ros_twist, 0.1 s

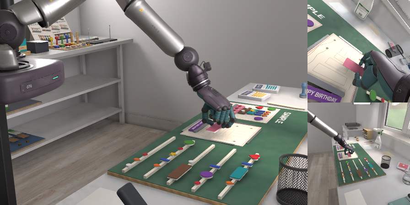R 614 276 794, -5 1 -100, 98 -17 -5, 15, tips 17 26 107, 18 66 108, 7 44 65, -10 42 58, -22 41 52. Camera 871 -883 1216, -36 89 -28, 93 37 -1

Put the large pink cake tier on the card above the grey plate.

twist: {linear: {x: -0.055, y: 0.136, z: -0.043}, angular: {x: 0.01, y: 0.07, z: 0.00}}
gripper: {position: 0.000}
thumb: {thumb_x: 0.000, thumb_y: 0.000, thumb_z: 0.000}
index: {index_x: 0.000, index_y: 0.000, index_z: 0.000}
middle: {middle_x: 0.000, middle_y: 0.000, middle_z: 0.000}
ring: {ring_x: 0.000, ring_y: 0.000, ring_z: 0.000}
little: {little_x: 0.000, little_y: 0.000, little_z: 0.000}
